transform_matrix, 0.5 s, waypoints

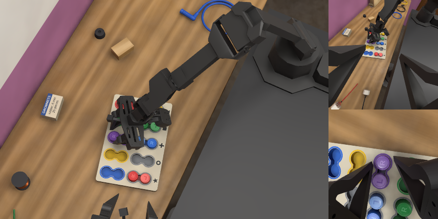R 420 -61 765, 37 28 -89, 62 -79 1, 41. L 256 145 1045, 23 -78 -58, -97 -22 -9, 66. Camera 117 366 2234, 13 -35 -93, -90 -43 3
right matrix: 0.695 0.618 0.368 0.420 0.552 -0.786 0.279 -0.061 0.462 0.009 -0.887 0.765; gripper: 0.041
left matrix: 0.059 -0.972 0.225 0.256 -0.586 -0.217 -0.781 0.145 0.808 -0.086 -0.583 1.045; gripper: 0.066

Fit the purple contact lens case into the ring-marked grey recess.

right matrix: 0.691 0.621 0.371 0.419 0.550 -0.784 0.287 -0.061 0.469 0.006 -0.883 0.765; gripper: 0.017
left matrix: 0.063 -0.972 0.225 0.256 -0.584 -0.219 -0.782 0.146 0.809 -0.082 -0.581 1.045
